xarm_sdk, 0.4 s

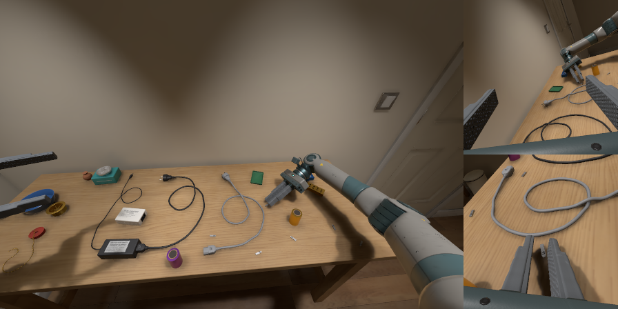R 598 -226 825, -33 80 -51, 93 16 -35, 21. L 497 426 1144, 37 -93 -7, -91 -34 -25, 128. Base. Camera 141 -8 1452, 79 -8 -61, -10 -99 0
right.set_servo_cartesian([598.5, -225.8, 824.5, -145.8, -52.0, 71.5])
right.set_gripper_position(138)
left.set_servo_cartesian([497.0, 426.1, 1143.9, -105.5, -74.7, -143.3])
left.set_gripper_position(850)
base.move(0.0, 0.0, 0.0)

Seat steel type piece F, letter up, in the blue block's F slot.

right.set_servo_cartesian([598.6, -227.5, 813.0, -180.1, -66.2, 112.2])
left.set_servo_cartesian([496.9, 426.3, 1143.8, -105.4, -74.7, -143.4])
base.move(-0.1, 0.1, 0.0)
